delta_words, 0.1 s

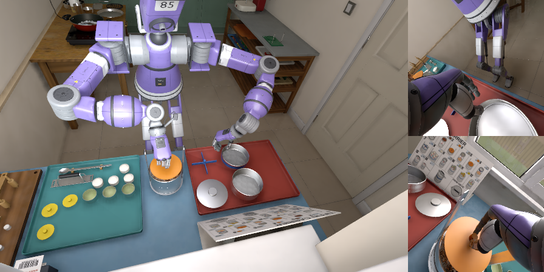R -87 731 510, 0 100 0, 31 0 -95, 4, tips 15 33 124, 16 61 125, 7 45 62, -10 43 55. L 179 797 679, 13 99 -4, 95 -14 -29, 21, tips 16 -29 124, 21 -65 125, 4 -65 125, -13 -66 122. Base. Camera 879, 7 73 68, 99 -10 0

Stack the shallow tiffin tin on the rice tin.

R left 3 down 5 away 6 tipaway 0 close 4t501514495i502486495m500500500r500500500 L right 0 tipaway 0i500500500m500500500r500500500
